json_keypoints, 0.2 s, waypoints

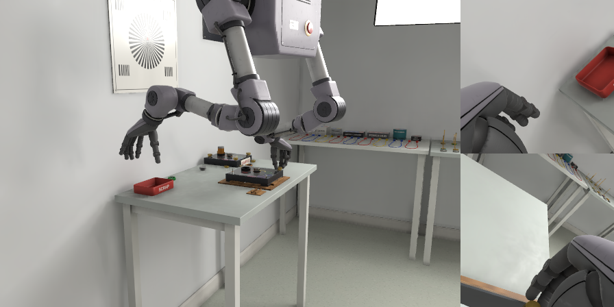R 205 -378 61, 0 0 -100, -13 -99 0, 21, tips 15 28 125, 22 64 127, 5 64 125, -12 43 56, -28 40 50. L 310 280 191, 0 0 -100, -100 0 0, 96, tips 15 12 123, 26 -105 124, 5 -107 125, -16 -106 122, -40 -102 103. Base. Camera -664 1054 434, 61 -77 -19, -78 -63 0
{"right": {"points": [206.0, -378.0, 181.4, 208.1, -357.9, 61.4, 202.8, -398.1, 61.4], "thumb": [14.7, 28.2, 124.5], "index": [21.9, 63.7, 126.5], "middle": [5.0, 63.8, 125.4], "ring": [-11.8, 42.7, 55.8], "little": [-27.8, 40.4, 50.4]}, "left": {"points": [310.1, 280.1, 310.6, 252.2, 280.1, 190.6, 368.2, 280.1, 190.6], "thumb": [15.0, 12.1, 123.0], "index": [25.9, -105.4, 124.4], "middle": [5.0, -106.7, 125.0], "ring": [-16.1, -106.2, 121.7], "little": [-39.7, -102.0, 103.2]}, "base": [0.0, 0.0, 0.000]}

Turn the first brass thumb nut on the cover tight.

{"right": {"points": [205.3, -377.2, 182.2, 196.5, -355.8, 62.2, 213.2, -399.2, 62.2], "thumb": [14.7, 24.2, 124.5], "index": [21.9, 66.4, 126.4], "middle": [5.0, 65.9, 124.5], "ring": [-11.6, 42.8, 55.7], "little": [-27.4, 39.7, 51.0]}, "left": {"points": [309.8, 280.0, 310.5, 251.9, 280.0, 190.5, 367.9, 279.9, 190.5], "thumb": [15.0, 12.0, 123.1], "middle": [5.0, -106.5, 125.1], "ring": [-16.1, -106.3, 121.7]}, "base": [-0.1, 0.1, 0.000]}
